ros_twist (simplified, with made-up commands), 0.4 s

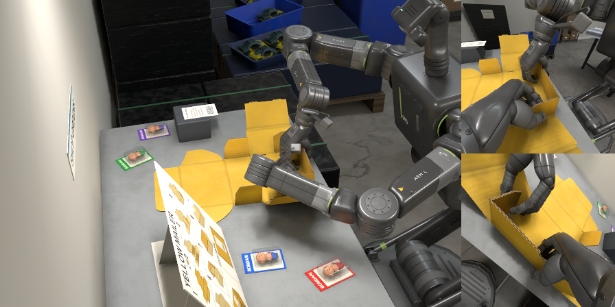R 415 -74 20, -28 -4 -96, 95 16 -28, 21, tips 15 28 124, 21 63 124, 4 66 124, -12 63 122, -28 65 109. L 459 57 50, -61 1 -80, 2 100 0, 14, tips 14 -32 125, 21 -61 125, 4 -61 125, -13 -62 121, -28 -64 109. Base. Camera 842 1309 1085, -12 -81 -58, -98 18 -5

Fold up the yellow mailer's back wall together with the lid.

right_twist: {linear: {x: 0.000, y: 0.000, z: 0.000}, angular: {x: 0.00, y: 0.00, z: 0.00}}
right_gripper: {position: 0.020}
right_thumb: {thumb_x: 0.000, thumb_y: 0.000, thumb_z: 0.000}
right_index: {index_x: 0.000, index_y: 0.000, index_z: 0.000}
right_middle: {middle_x: 0.000, middle_y: 0.000, middle_z: 0.000}
right_ring: {ring_x: 0.000, ring_y: 0.000, ring_z: 0.000}
right_little: {little_x: 0.000, little_y: 0.000, little_z: 0.000}
left_twist: {linear: {x: 0.069, y: -0.005, z: 0.007}, angular: {x: 0.00, y: -0.60, z: -0.03}}
left_gripper: {position: 0.023}
left_thumb: {thumb_x: 0.000, thumb_y: 0.009, thumb_z: 0.000}
left_index: {index_x: 0.000, index_y: -0.006, index_z: -0.001}
left_middle: {middle_x: 0.000, middle_y: -0.008, middle_z: 0.000}
left_ring: {ring_x: 0.000, ring_y: -0.007, ring_z: 0.000}
left_little: {little_x: 0.000, little_y: -0.007, little_z: 0.000}
cmd_vel: {linear: {x: 0.000, y: 0.000}, angular: {z: 0.000}}
